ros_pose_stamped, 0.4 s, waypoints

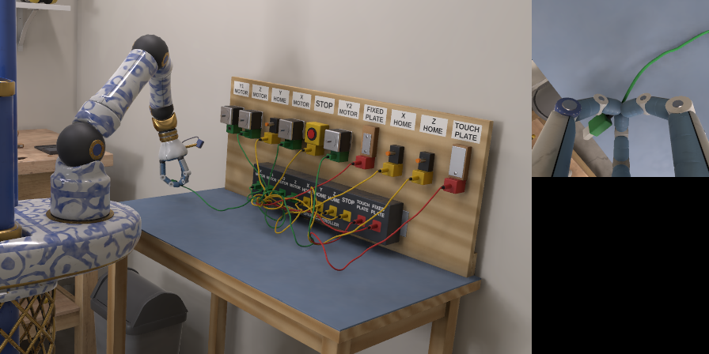R 529 246 53, 20 -20 -96, -86 -50 -7, 0, tips 0 -6 135, 8 5 129, -7 6 135. Base. Camera -685 -1463 582, 66 72 -23, 74 -66 7
pose: {position: {x: 0.5291, y: 0.2458, z: 0.0531}, orientation: {x: 0.855, y: -0.498, z: 0.139, w: 0.038}}
gripper: {position: 0.0002}
thumb: {thumb_x: 0.0000, thumb_y: -0.0064, thumb_z: 0.1350}
index: {index_x: 0.0079, index_y: 0.0047, index_z: 0.1294}
middle: {middle_x: -0.0067, middle_y: 0.0056, middle_z: 0.1353}
base: {forward: 0.0000, left: 0.0000, turn_left: 0.000}

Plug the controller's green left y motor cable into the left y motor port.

pose: {position: {x: 0.5247, y: 0.2469, z: 0.0091}, orientation: {x: 0.858, y: -0.492, z: 0.139, w: 0.037}}
gripper: {position: 0.0000}
thumb: {thumb_x: 0.0000, thumb_y: 0.0006, thumb_z: 0.1300}
index: {index_x: 0.0090, index_y: 0.0057, index_z: 0.1303}
middle: {middle_x: 0.0023, middle_y: -0.0014, middle_z: 0.1293}
base: {forward: 0.0000, left: -0.0001, turn_left: 0.000}
